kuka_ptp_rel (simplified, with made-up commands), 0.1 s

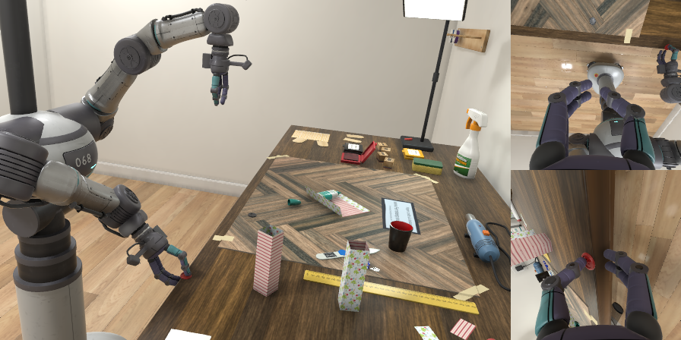R joints 114 35 46 122 37 59 109, 402 -135 760, 72 0 -70, -70 -1 -72, 19, tips 0 -16 96, 8 14 97, -8 15 96. L joints 147 -8 -4 40 9 -107 93, 373 136 1041, 0 0 -100, 0 -100 0, 8, tips 0 10 96, 8 -9 97, -8 -9 97. Torso joints 156. Camera 664 -774 1226, -20 92 -34, 97 23 7

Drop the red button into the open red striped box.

R: PTP_REL {A1 -0.47, A2 -0.15, A3 -0.06, A4 0.55, A5 -1.63, A6 1.25, A7 0.97}
R: GRIP(17.5)
R: SET_thumb({thumb_x 0.0, thumb_y 1.4, thumb_z 0.4})
L: GRIP(8.1)
